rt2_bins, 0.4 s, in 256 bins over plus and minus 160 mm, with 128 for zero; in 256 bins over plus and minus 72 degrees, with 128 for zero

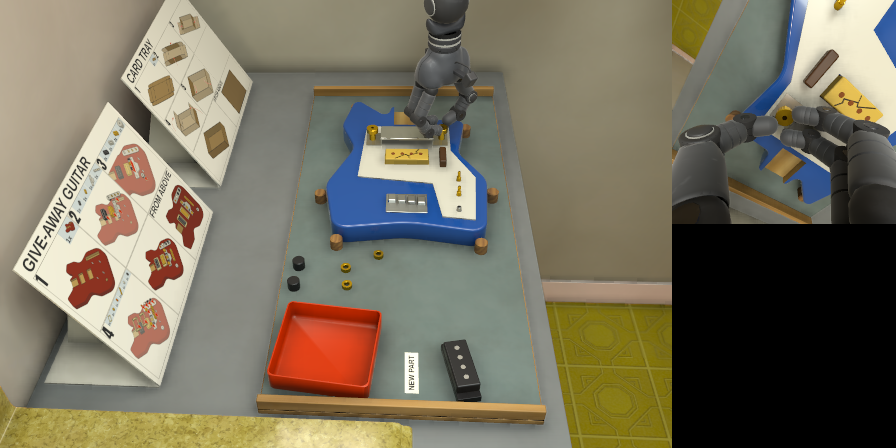R 755 -419 82, -1 1 -100, 63 78 0, 8, tips 0 -19 158, 15 18 160, -15 6 158. Base. Camera 490 762 911, 29 -68 -67, -93 -35 -5

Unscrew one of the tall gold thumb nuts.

0 129 132 127 128 127 198 255 128 128 128 128 128 128 128 128 128 128 128 128
